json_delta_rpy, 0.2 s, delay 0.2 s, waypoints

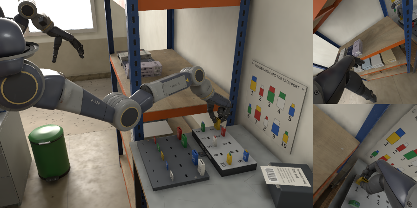R 745 -126 56, 5 -1 -100, 96 -27 5, 5, tips 14 36 124, 23 57 125, 5 56 124, -10 43 56, -22 42 51. L 324 355 260, 0 0 -100, -100 0 0, 96, tips 15 12 123, 21 -106 124, 4 -106 125, -13 -107 122, -28 -104 102. Base. Camera 66 -790 583, 46 77 -44, 85 -52 -2

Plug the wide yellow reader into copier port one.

{"right": {"position": {"x": -2.4, "y": -1.2, "z": -10.7}, "rotation": {"roll": -0.2, "pitch": 0.6, "yaw": 0.0}, "grip": 0.00, "thumb": {"thumb_x": 2.7, "thumb_y": 22.0, "thumb_z": -8.5}, "index": {"index_x": -1.3, "index_y": -10.1, "index_z": -3.8}, "middle": {"middle_x": -0.2, "middle_y": -9.6, "middle_z": -4.4}, "ring": {"ring_x": -0.3, "ring_y": -0.6, "ring_z": 0.2}, "little": {"little_x": 0.6, "little_y": -0.4, "little_z": 0.9}}, "left": {"position": {"x": 2.0, "y": -0.8, "z": -0.3}, "rotation": {"roll": 0.0, "pitch": 0.1, "yaw": 0.0}}, "base": {"forward": -0.1, "left": -0.3, "turn_left": 0.0}}
